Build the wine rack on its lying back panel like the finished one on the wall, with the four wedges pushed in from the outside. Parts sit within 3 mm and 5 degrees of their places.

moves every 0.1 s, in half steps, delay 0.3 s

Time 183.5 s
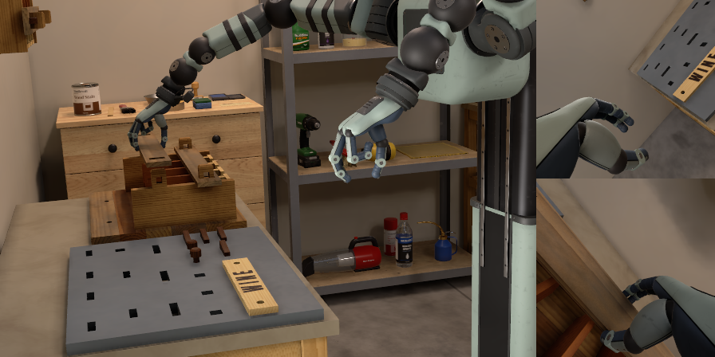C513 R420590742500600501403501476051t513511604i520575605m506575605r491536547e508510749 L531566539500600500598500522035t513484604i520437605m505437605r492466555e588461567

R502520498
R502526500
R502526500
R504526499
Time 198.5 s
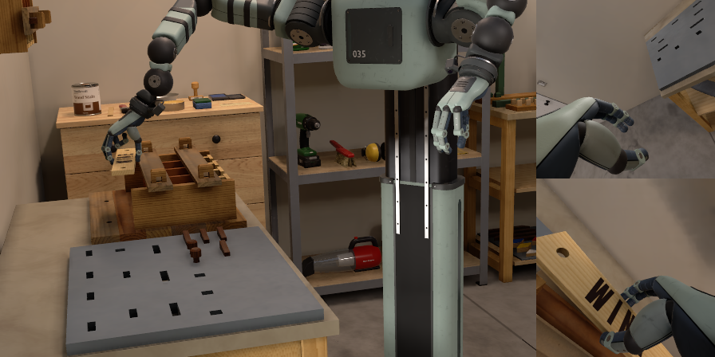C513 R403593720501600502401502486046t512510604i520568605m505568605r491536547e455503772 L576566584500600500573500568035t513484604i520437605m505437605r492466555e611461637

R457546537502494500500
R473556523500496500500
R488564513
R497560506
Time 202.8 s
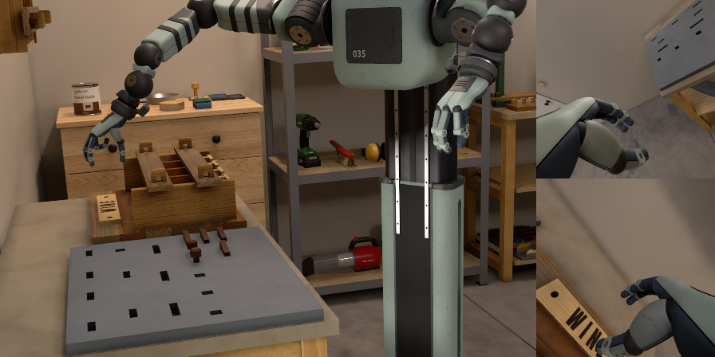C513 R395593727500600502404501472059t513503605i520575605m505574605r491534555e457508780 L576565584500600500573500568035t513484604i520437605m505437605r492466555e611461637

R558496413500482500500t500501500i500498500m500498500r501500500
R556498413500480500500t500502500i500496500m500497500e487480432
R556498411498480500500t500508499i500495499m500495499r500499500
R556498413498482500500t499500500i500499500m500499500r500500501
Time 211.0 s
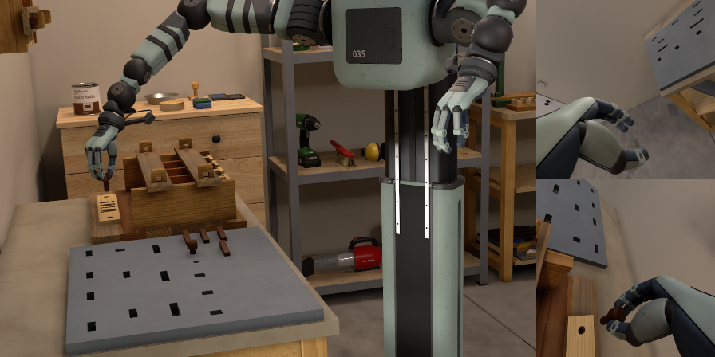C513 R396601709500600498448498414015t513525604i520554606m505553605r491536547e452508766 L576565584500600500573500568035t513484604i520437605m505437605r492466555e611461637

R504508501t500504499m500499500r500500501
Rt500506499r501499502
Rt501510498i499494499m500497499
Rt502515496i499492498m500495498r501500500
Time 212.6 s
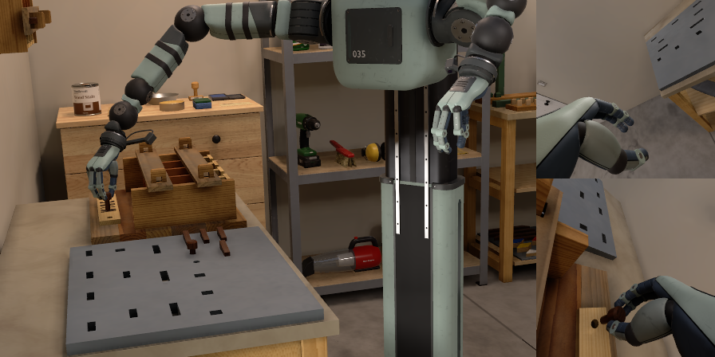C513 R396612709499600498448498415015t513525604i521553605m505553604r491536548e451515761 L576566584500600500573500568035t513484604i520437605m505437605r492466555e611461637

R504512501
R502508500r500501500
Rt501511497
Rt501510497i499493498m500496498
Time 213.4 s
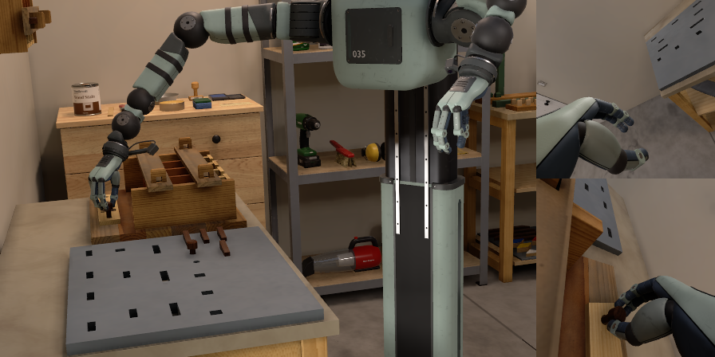C513 R396618709498600499448498415015t513526604i520554605m505552605r491537547e450519758 L576566584500600500573500568035t513484604i520437605m505437605r492466555e611461637

R500508502t501507498i499495499
R500510502r500499500
R502514500
R502518500
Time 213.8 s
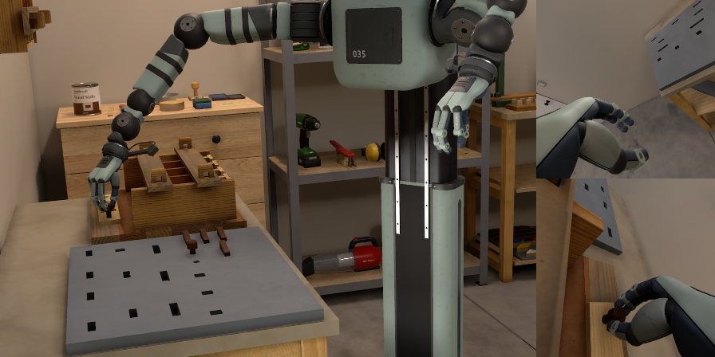C513 R396619709498600498448497415016t513525604i520553605m505553605r491537547e450521758 L576566584500600500573500568035t513484604i520437605m505437605r492466555e611461637

R502518500
hold
hold
Rt501509498i499494498m500497499
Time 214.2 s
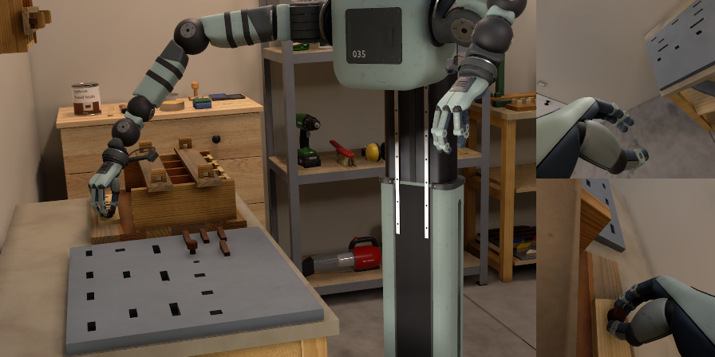C513 R396623708498600498448497415016t513524604i520553606m505553605r491536547e450524756 L576566584500600500573500568035t513484604i520437605m505437605r492466555e611461637

Rt501510498
R502500502t501505499i499497499m500498500
R502498502t500500499i500501500m500501500
Rt500499500
Rt500499500i500501500m500501500
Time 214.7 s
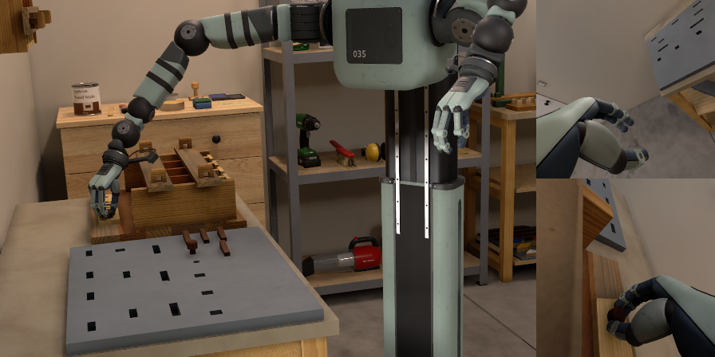C513 R396623708498600498448497415015t513525604i520553605m505553605r491536547e450524755 L576566584500600500573500568035t513484604i520437605m505437605r492466555e611461637

Rt500499500i500501500m500501500
Rt500498500i500501500m500502500
R504484501t500494500i500505500m500505500
R504460501t500490500i500509500m500509500r500499504
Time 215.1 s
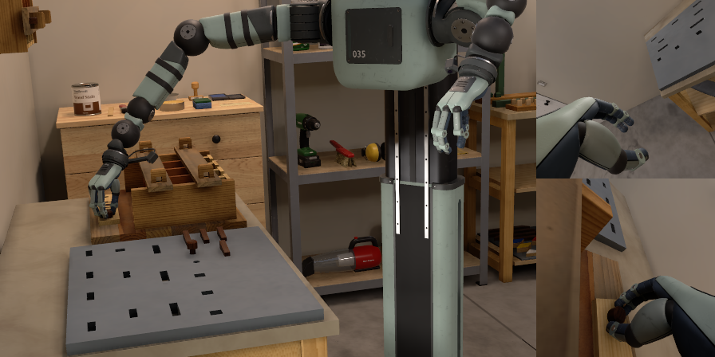C513 R396623708498600498448497415019t513523604i520555606m505554605r491536547e450524756 L576566584500600500573500568035t513484604i520437605m505437605r492466555e611461637

R504432499t500492500m500509500
R506412497m500506500r500500505
R518410484500502500500t500499500r500499505e509446538
R535420464500506498500
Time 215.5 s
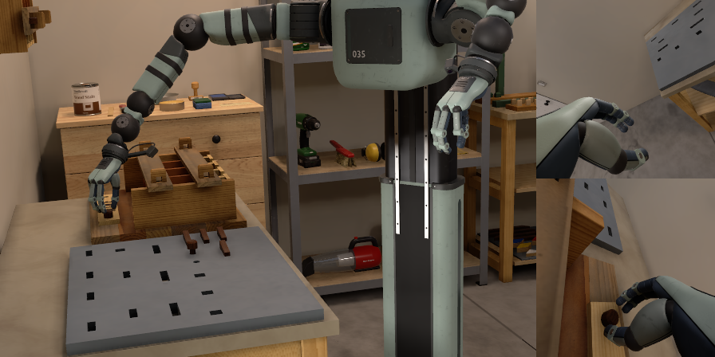C513 R396617708498600498448497415032t513517604i520561606m505561605r491535549e450521757 L575566584500600500573500568035t513484604i520437605m505437605r492466555e611461637

R550440446500512498500
R560460431502514500500
R565478424502516500500
R565490422500518498500
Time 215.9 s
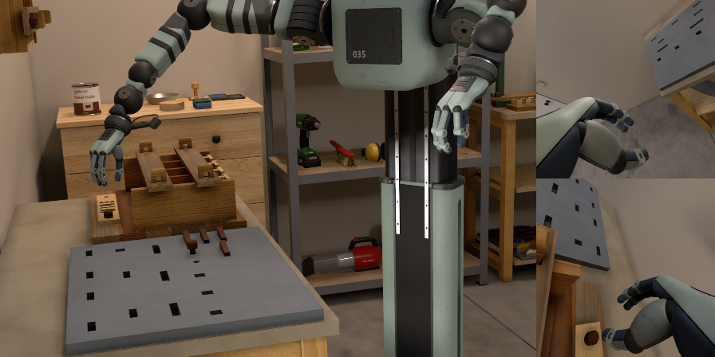C513 R401600703498600498445497417038t513514604i520564606m505565605r491534555e452508766 L576565584500600500573500568035t513484604i520437605m505437605r492466555e611461637

R567496422500518498500
R566498426502516500500e498486425
R566498426502516500500e501492417
R564498426500518500500
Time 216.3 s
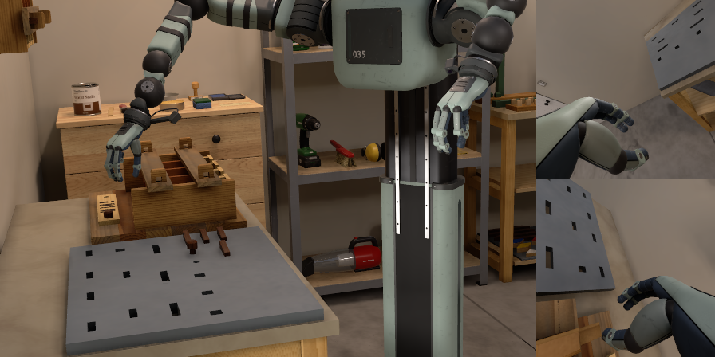C513 R416596684499600499433498426038t513514604i520564606m505565605r491534555e452501754 L576566584500600500573500568035t513484604i520437605m505437605r492466555e611461637

R565498424500518500500
R565498424500516498500
R565498424500518498500
R565500424500518500500
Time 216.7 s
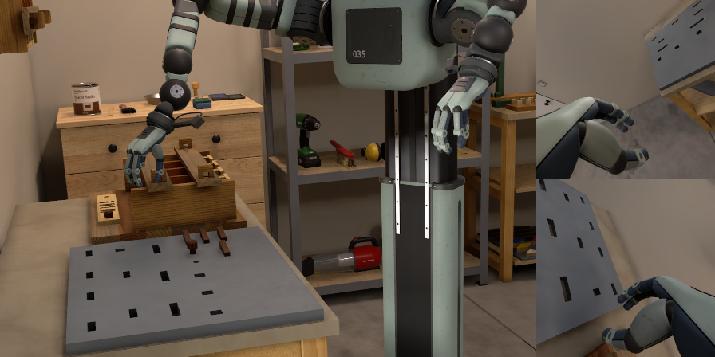C513 R431596667499600500424499435038t513514604i520564606m505565605r491534555e453499735 L576566584500600500573500568035t513484604i520437605m505437605r492466555e611461637

R564508428500518500500
R562518430500518500500e545536405
R550540440500514500500
R534568460500508498500
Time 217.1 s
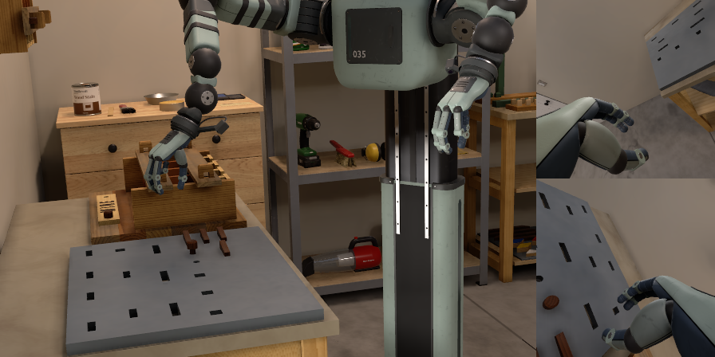C513 R445597650500600500416500446038t513514604i520564606m505565605r491534555e462500713 L576566584500600500573500568035t513484604i520437605m505437605r492466555e611461637

R517576482500504500500
R504566497500502500500
R500544502
R499520504
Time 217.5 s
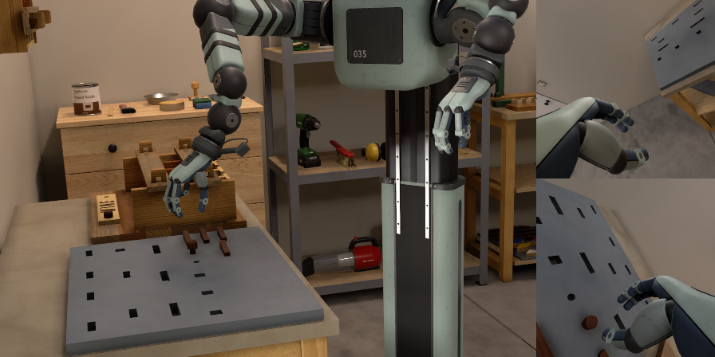C513 R454608640500600501412501452038t513514604i520564606m505565605r491534555e468508701 L576566584500600500573500568035t513484604i520437605m505437605r492466555e611461637

R499502504
hold
hold
hold
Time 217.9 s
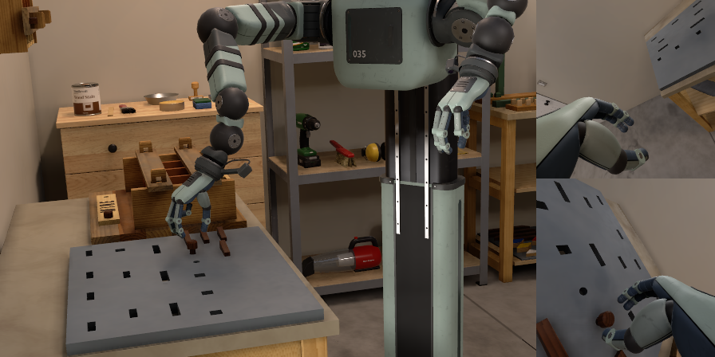C513 R454616640500600501412500452038t513514604i520564606m505565605r491534555e470516698 L576566584500600500573500568035t513484604i520437605m505437605r492466555e611461637

hold
R497500506
hold
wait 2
R500512502t500502500i499498500
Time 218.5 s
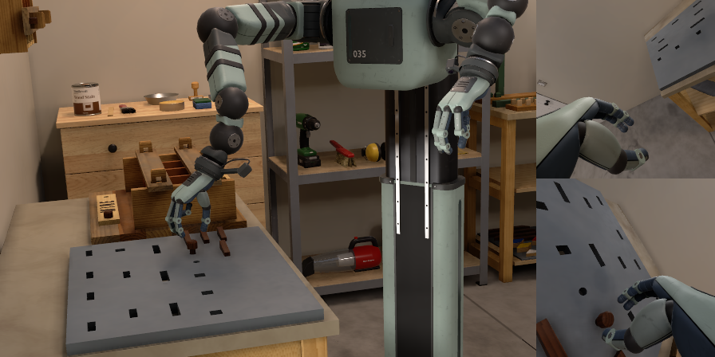C513 R454616640500600501412500452038t513514604i520564606m505565605r491534555e470516698 L576566584500600500573500568035t513484604i520437605m505437605r492466555e611461637

R500526500t500507499i499495499m500497499
R500530500t500501500i500498500m500499500
R500526502t500503500i500496500m500496500
R499514504t500505501i500496500m500493501
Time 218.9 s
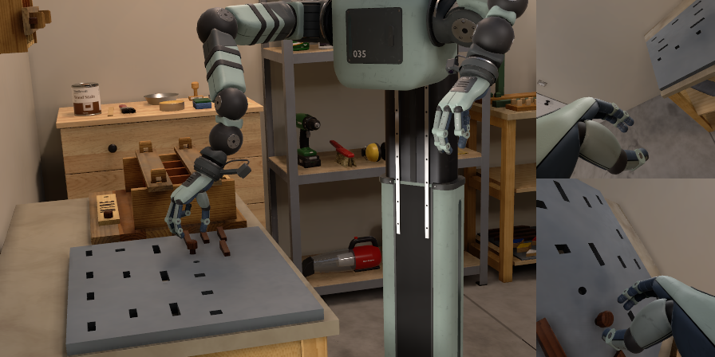C513 R454618640500600501412500452036t513515604i520563606m505565605r491534555e471518697 L576566584500600500573500568035t513484604i520437605m505437605r492466555e611461637

R499504504t500509501i500495500m500490501
Rt500503500i500495500m500495500
Rt500504500i500495500m500496500
Rt501510497i499495499m500494498
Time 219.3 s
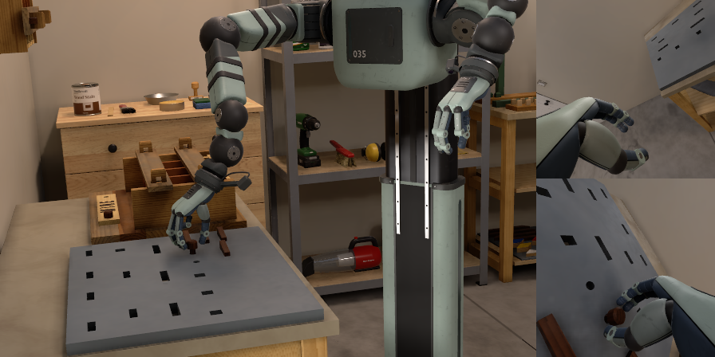C513 R454623640500600501412500452028t513519604i520559605m505560605r491534555e471521697 L576566584500600500573500568035t513484604i520437605m505437605r492466555e611461637

Rt502518494i499492497m500491496r500500498
Rt502522492i499490496m499489495
Rt501518494i499491497m499491496r500500497
R502488502t501517494
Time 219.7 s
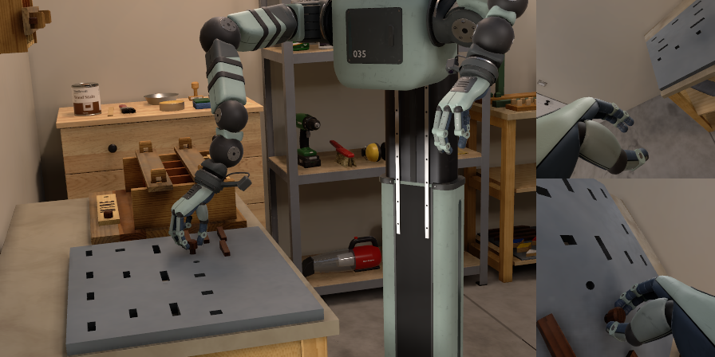C513 R453623640500600501412500452017t513524605i520554605m505554606r491534555e471521697 L576566584500600500573500568035t513484604i520437605m505437605r492466555e611461637

R502476502t501516495r500500498
R500472502t501515495i499492498m500492497r500500498
R499472504t501514495i499493498m500493497r500500498
R502466502r500501498
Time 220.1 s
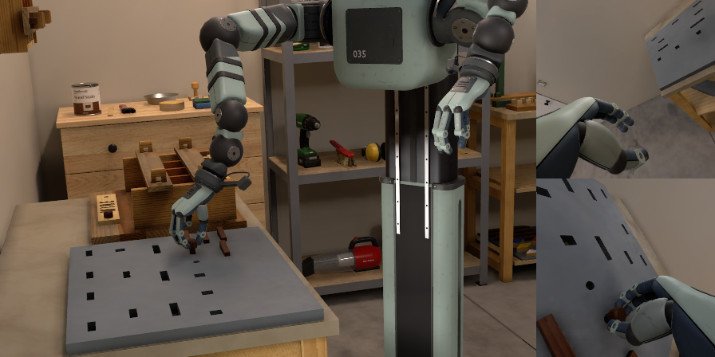C513 R454622640500600500412500452015t513526604i520554605m505553605r491534552e471521697 L576566584500600500573500568035t513484604i520437605m505437605r492466555e611461637

R502466502t501512496i499494498r500501498
R500478502m500494498r500501498
R499492504
Rr500501499
